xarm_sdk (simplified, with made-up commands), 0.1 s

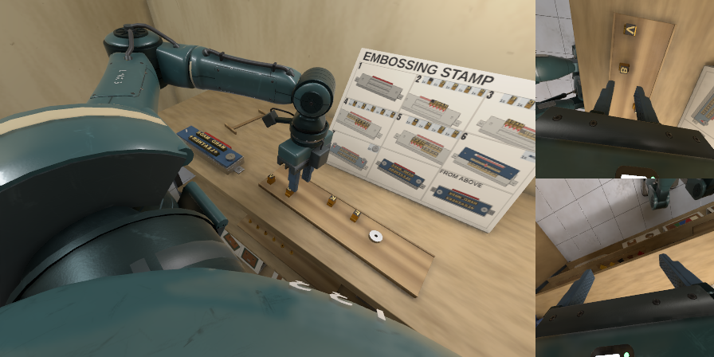R 260 -404 257, 0 0 -100, 0 100 0, 110. L 360 272 71, 0 0 -100, 100 4 0, 34. Base. Head 49 47. Camera 81 61 444, 45 52 -73, 76 -65 0
right.set_servo_cartesian([259.8, -404.2, 257.1, -179.9, 0.0, -180.0])
right.set_gripper_position(850)
left.set_servo_cartesian([360.4, 272.3, 70.8, -179.9, -0.2, 92.0])
left.set_gripper_position(265)
base.move(0.0, 0.0, 0.0)
head.move(49.3, 46.8)

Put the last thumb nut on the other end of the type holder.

right.set_servo_cartesian([259.9, -404.4, 257.0, -180.0, 0.0, -180.0])
left.set_servo_cartesian([378.0, 208.4, 70.8, -179.9, 0.0, 92.1])
base.move(-0.1, 0.1, 0.0)
